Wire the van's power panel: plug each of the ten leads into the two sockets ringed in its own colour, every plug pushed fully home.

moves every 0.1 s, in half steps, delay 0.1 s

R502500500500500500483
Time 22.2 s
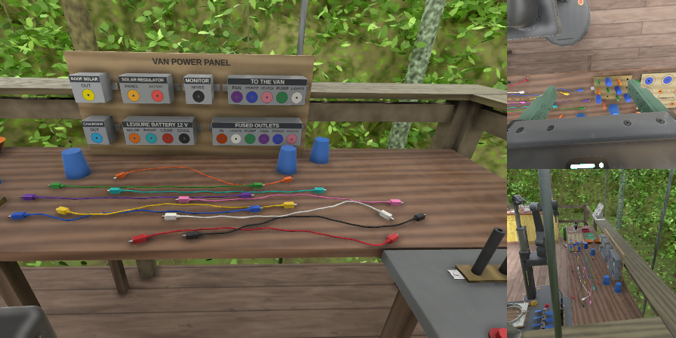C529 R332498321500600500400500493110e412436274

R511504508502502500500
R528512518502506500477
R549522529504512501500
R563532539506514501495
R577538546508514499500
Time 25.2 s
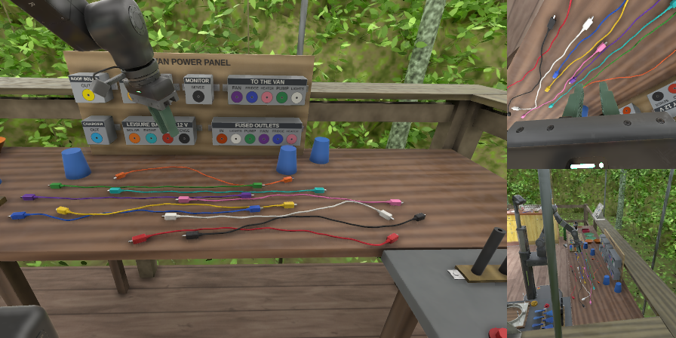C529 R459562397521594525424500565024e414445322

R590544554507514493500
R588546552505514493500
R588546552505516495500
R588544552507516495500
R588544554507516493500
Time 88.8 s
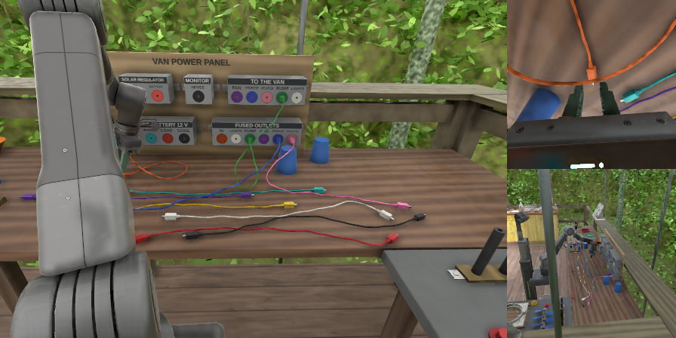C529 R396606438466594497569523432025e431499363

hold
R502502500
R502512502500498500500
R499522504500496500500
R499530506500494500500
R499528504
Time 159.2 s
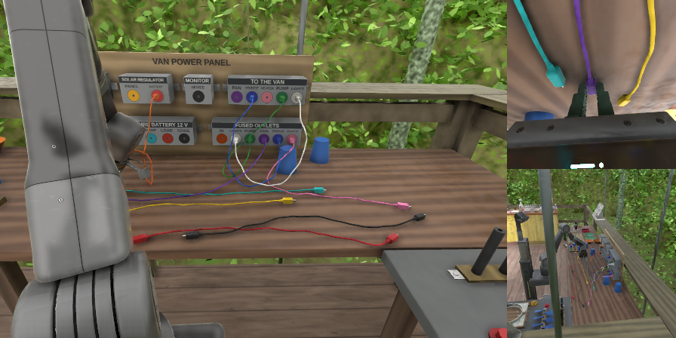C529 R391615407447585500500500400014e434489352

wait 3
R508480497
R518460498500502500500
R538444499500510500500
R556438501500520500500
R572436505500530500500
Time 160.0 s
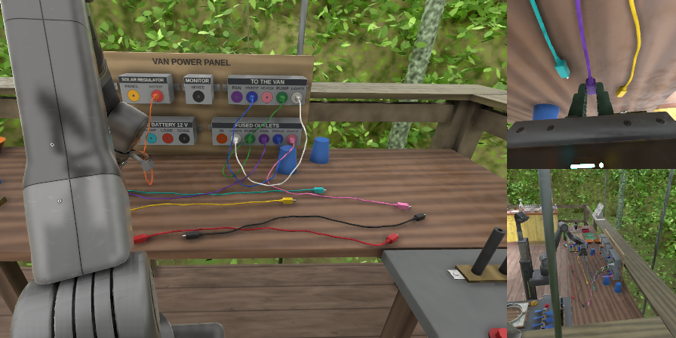C529 R400602408447585505490500401014e440483344

R581436511500534500500
R587438515500536500500
R590442518500536500500
R592444522500536500500
R591446528500536500500
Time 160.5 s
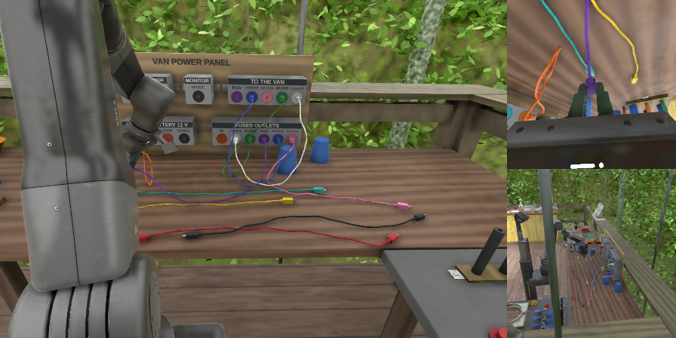C529 R421588412451585521461500408014e452475330

R591448532500536500500
R588448536500536498500
R588450540500536498500
R587452544500536500500
R588452548500536500500
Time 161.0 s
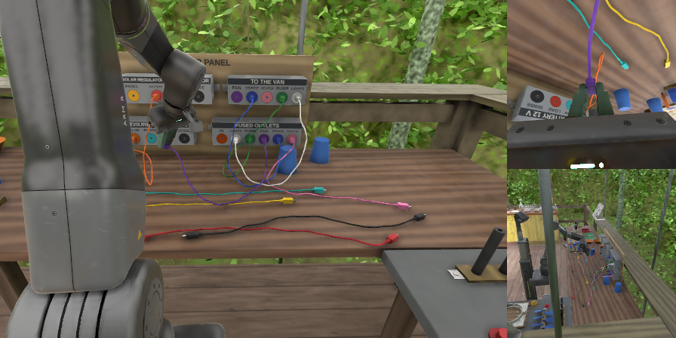C529 R445575422460585535433500426014e459473324

R588454550500536500500
R586456554500538498500
R583456555500538498500
R581458559502536500500
R578460563502536500500
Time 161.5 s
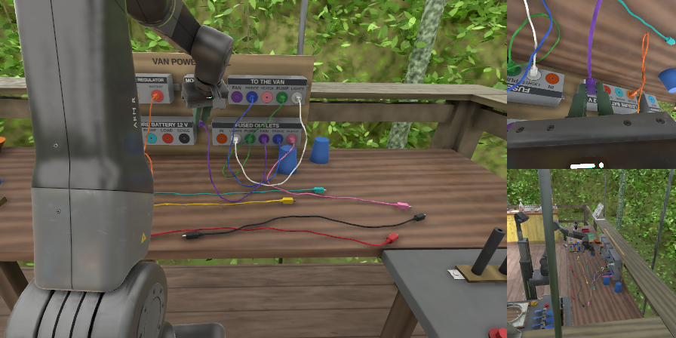C529 R468563437474585546412499452014e463474327

R576462569500536500500
R573464570500536498500
R566470569502536498500
R554478566502536498500
R537488555502532500500
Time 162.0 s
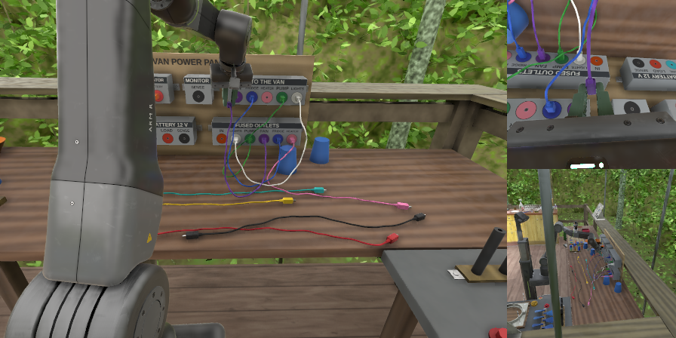C529 R487555456491585552401500484014e466479339

R521496541502526500500
R507496521502516500500
hold
hold
hold
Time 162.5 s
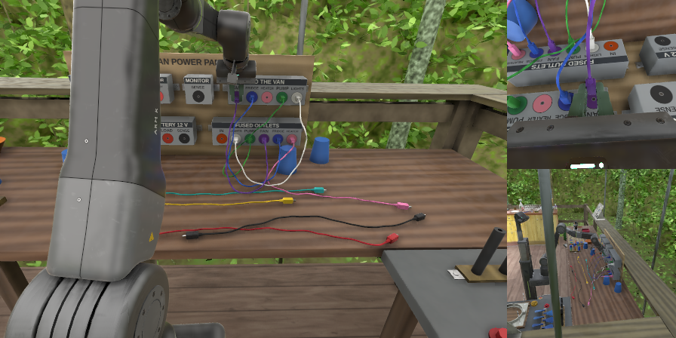C529 R489554462498584553400500497014e466481344

hold
hold
R498500498
hold
R499500496
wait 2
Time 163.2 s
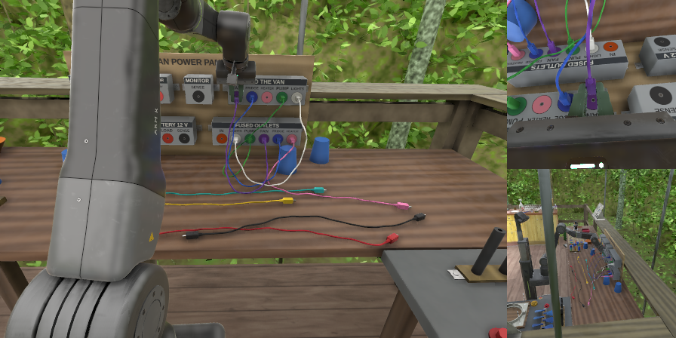C529 R489555461498585553400500496014e466481344

hold
R498498514
R498498528
R498500530
R499498524502500498500
R498496518
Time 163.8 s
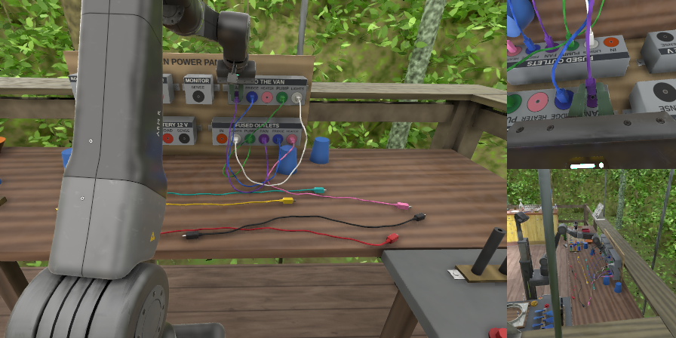C529 R489555467498585553400500496014e466484349

R498496516
R498498514502500500500
R500500518
R499502522504500501500
R499502524506500501500
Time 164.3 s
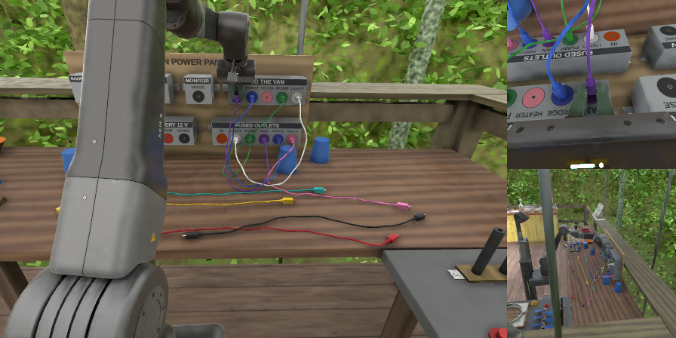C529 R489555470498585553400500496014e466486352

hold
R500502516506500499500
hold
hold
R499500508504500501500
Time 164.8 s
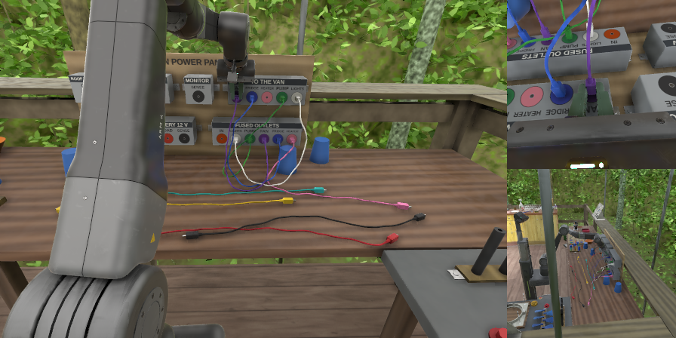C529 R489555470498584554400500497014e466486352

R500500502502500500511
R500498500
hold
hold
hold
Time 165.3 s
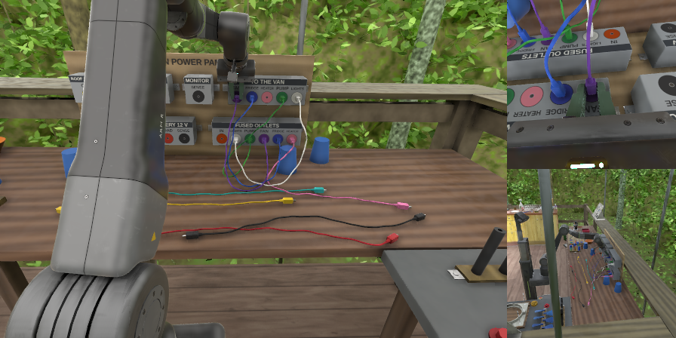C529 R489555471498584554400500497025e466485352

R499498496
R499494494
R500482486
R504468472
R522466456500510500500
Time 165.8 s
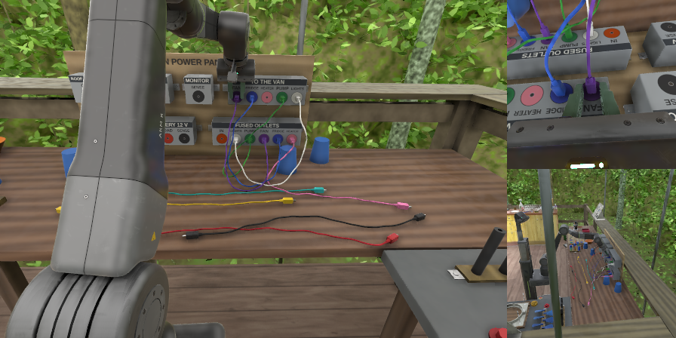C529 R489551468498584554400500497025e466483348

R545474449500522500500
R570498447500530500500
R588518447498534500500
R595530450498536500500
R595532452500538500500
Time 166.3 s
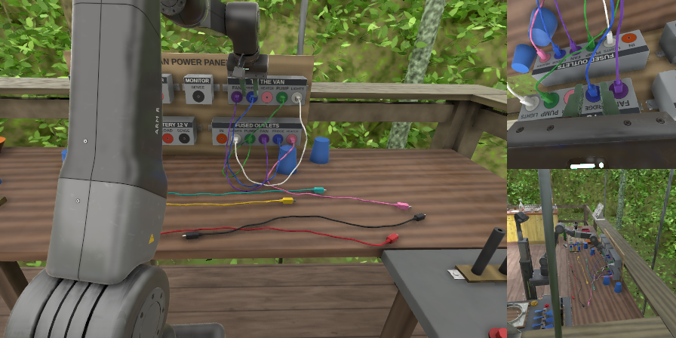C529 R505551456510584553402500520025e469479340

R595534452500538500500
R593534452500536498500
R593536454500536498500
R593538454500536500500
R595538452498538500500
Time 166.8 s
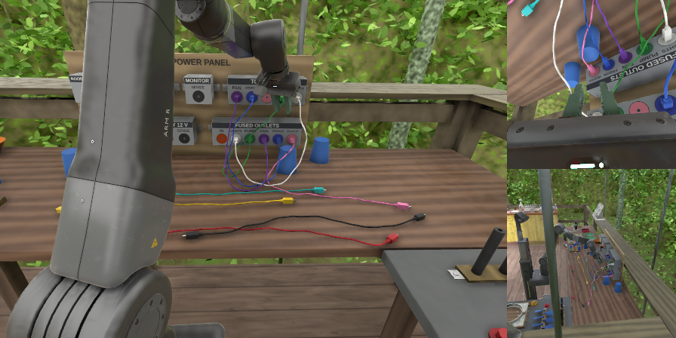C529 R531561444527584547414500551025e476480340

R593538454498538500500
R591538454500536500500
R593540454500536498500
R593538454500536498500
R591538454500536500500
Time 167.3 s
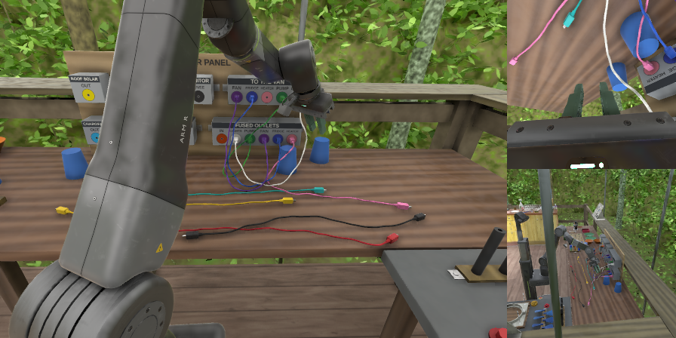C529 R556572432541585534436500577025e485484344

R589538453500538500500
R589542453500538498500
R589542453500536498500
R589542453500536500500
R587542455500536500500
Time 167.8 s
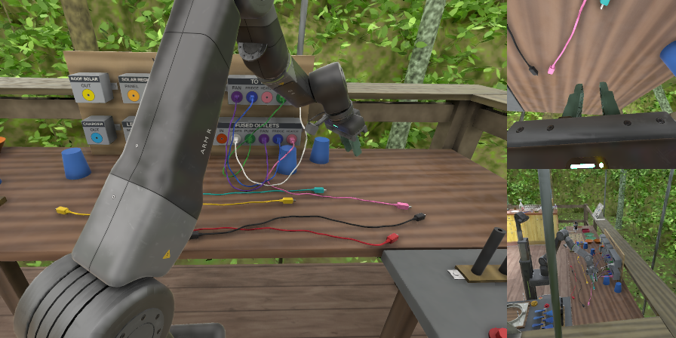C529 R583585419550585517469500595025e498492350

R587544455500536500500
R585546455500536500500
R582550456500538498500
R572550461498538498500
R559550465500536500500
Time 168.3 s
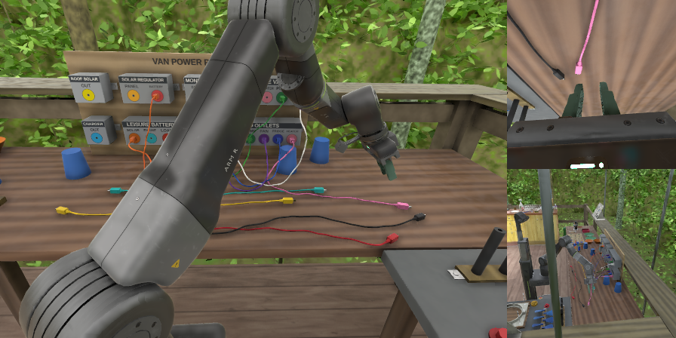C529 R606598408553585498503500600025e513505356

R542544475500530500500
R524534483500526498500
R507518491500516498500
hold
hold
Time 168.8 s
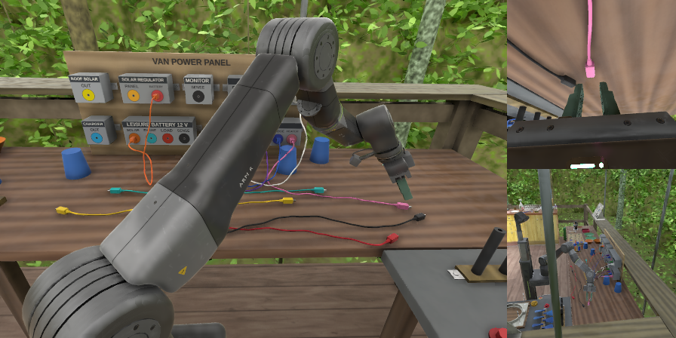C529 R612606404552585489522500598025e519513359

hold
hold
hold
R498498500
R498496500
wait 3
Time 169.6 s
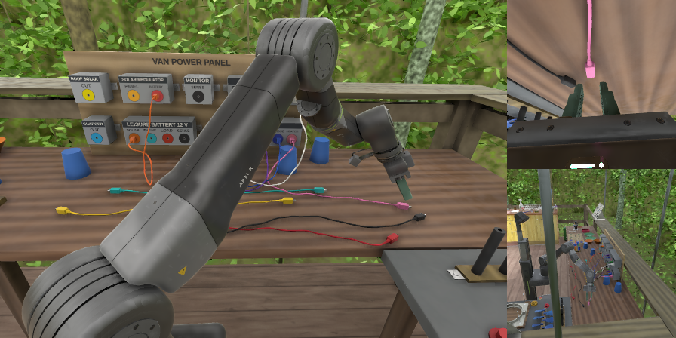C529 R612606404552585489521500598025e519513359

R500508498
R500518498500502500500
R500528498
R500532498500502500500
R498526498
R498514498
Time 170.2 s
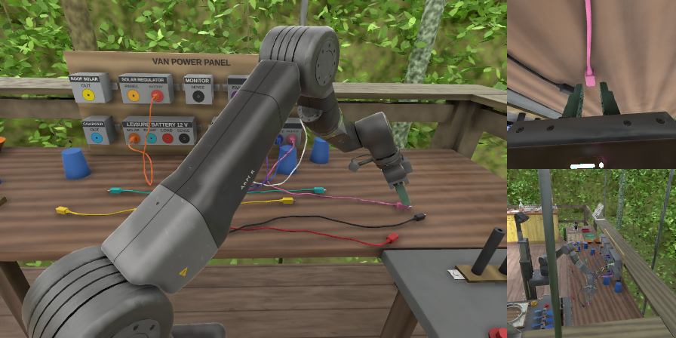C529 R612612404551585488523500597025e521517361

R498506498
R498506498
R498504498
hold
hold
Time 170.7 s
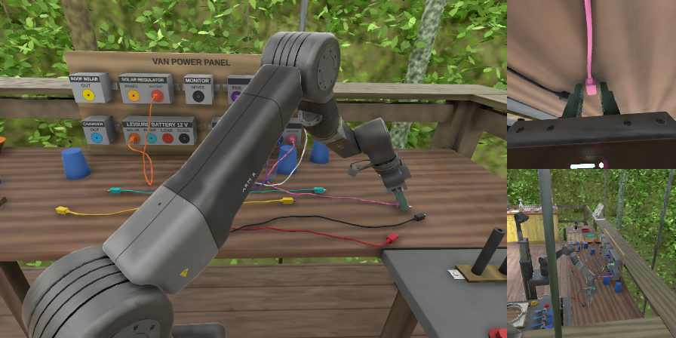C529 R612615404552585488523500597025e521518361

R498498500500500500476
hold
hold
hold
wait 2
R494482499
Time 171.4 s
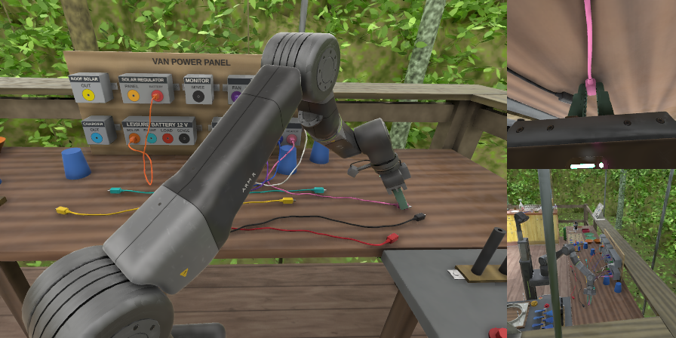C529 R612615404552585488523500597014e521518362

R485464504500498500500
R470450510500490500500
R457444517500480500500
R447438521500470500500
R438438524500466500500
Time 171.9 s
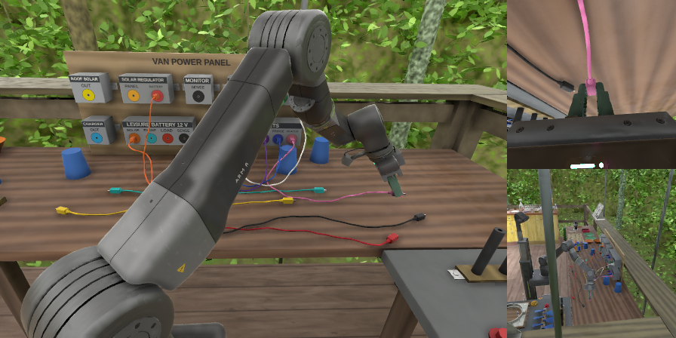C529 R604602408553585495509500600014e513507358

R434440526500464500500
R432442525500464502500
R430442525500462502500
R428444527500462500500
R428446527500464500500
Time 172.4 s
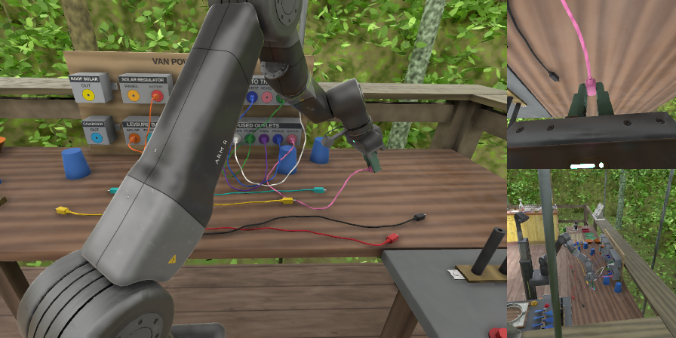C529 R586587416551585513475501597014e500493350

R428448527500464502500
R426448529502464502500
R425448530502464500500
R425450530500462500500
R423452530500462500500
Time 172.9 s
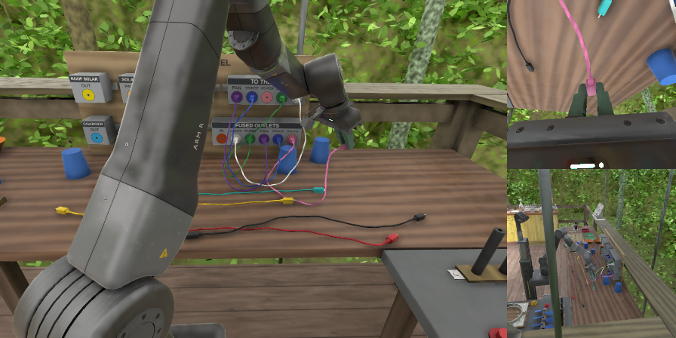C529 R566574424544585529444500583014e488484343

R423454532500464502500
R423454534500464502500
R422458538500462500500
R422460538500462500500
R424462542500464500500
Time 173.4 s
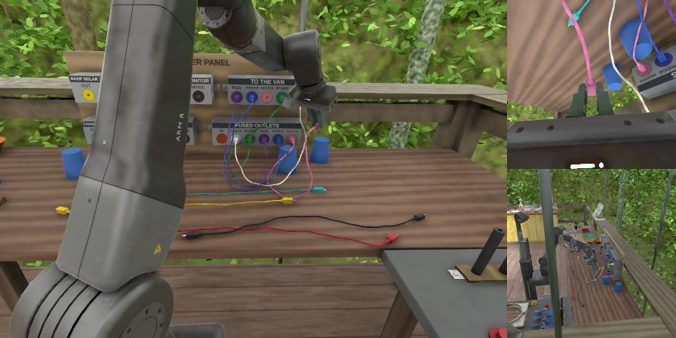C529 R546563434532585542419501559014e480480337

R423464546500464502500
R425468549502464502500
R425472551502462500500
R426476555500462500500
R430482559500464500500
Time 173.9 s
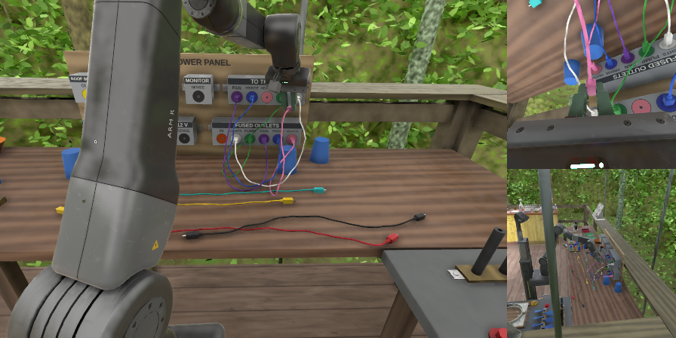C529 R526555448515585550404500529014e476480339

R440490561500464502500
R450494556500464502500
R466498546502466500500
R479502534502474500500
R492500517502486500500
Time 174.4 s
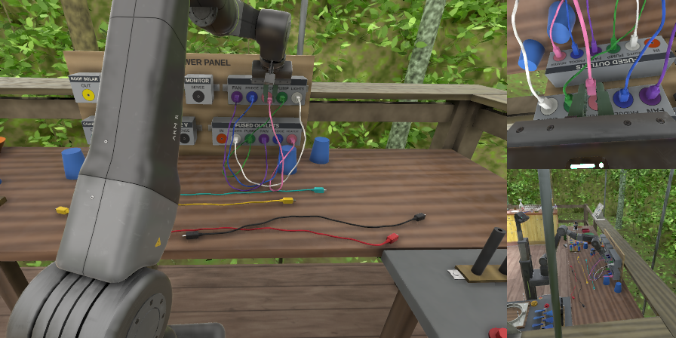C529 R515555462499585552400500498014e476485349

R497500504500494500500
hold
hold
R498498498
hold
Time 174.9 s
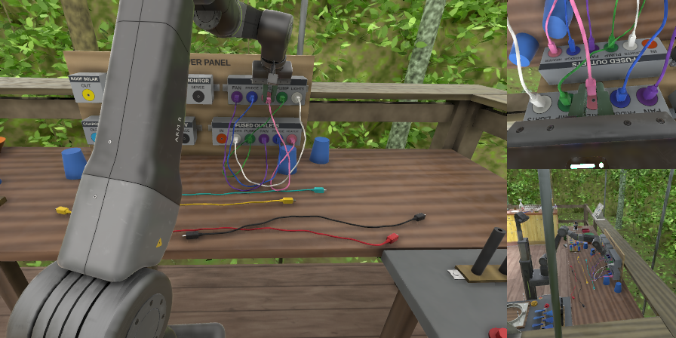C529 R515555462498585552400500496014e477485349

hold
R498498512
R497500526
R496500530
R497500524
R498496518
